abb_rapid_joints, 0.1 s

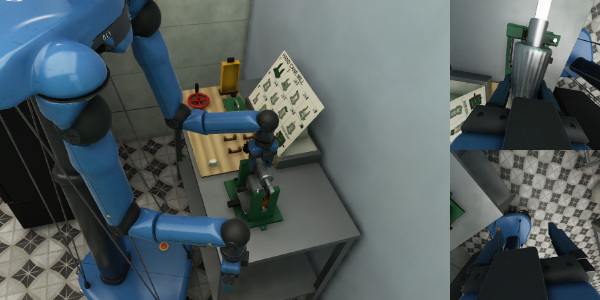R joints 8 0 110 0 -110 -8, 423 -265 222, 0 0 -100, 0 -100 0, 94. L joints -9 10 100 0 -109 -58, 488 151 234, 2 0 -100, -92 -39 -1, 56. Torso joints 830. Base. Camera 404 -734 1253, -4 68 -73, 99 12 6
T_ROB_R: MoveAbsJ [8.3,-0.4,110.4,0.0,-110.0,-8.3], vmax, fine, tool0;
T_ROB_R: g_MoveTo 94.0;
T_ROB_L: MoveAbsJ [-9.2,9.9,100.3,-0.3,-109.2,-58.2], vmax, fine, tool0;
T_ROB_L: g_MoveTo 55.6;
Set_torso [830.3];
Set_base [0.0,0.0,0.0];

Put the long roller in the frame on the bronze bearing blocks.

T_ROB_R: MoveAbsJ [8.3,-0.6,110.6,0.0,-110.0,-8.3], vmax, fine, tool0;
T_ROB_L: MoveAbsJ [-9.2,9.2,98.4,-0.3,-106.8,-58.1], vmax, fine, tool0;
T_ROB_L: g_MoveTo 45.7;
Set_base [0.1,-0.3,0.0];
